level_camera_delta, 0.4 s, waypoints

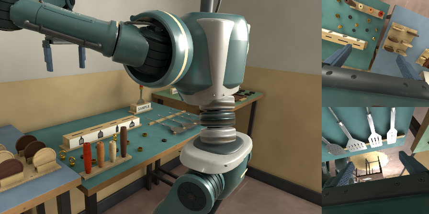R 179 351 1355, 39 86 -34, 65 0 76, 110. L -312 122 813, 0 100 0, -59 0 -80, 110. Base. Camera 502, 1 30 95, 100 -4 0

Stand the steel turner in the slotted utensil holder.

R500512501500500500460 L501500490500501500460 B500500500
